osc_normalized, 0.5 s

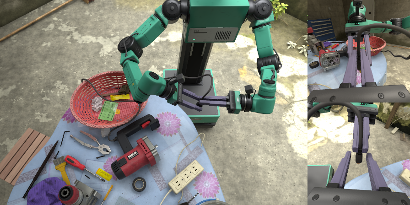R 494 -105 162, 9 85 -52, 99 -12 -1, 36. L 497 -96 191, -12 -99 -7, -99 12 2, 7. Camera 950 -294 936, -51 1 -86, 2 100 0

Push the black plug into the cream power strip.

[0.000, 0.001, -0.001, 0.001, -0.009, 0.001, 1.00, 0.000, 0.000, 0.000, 0.000, 0.000, 0.000, 1.00]
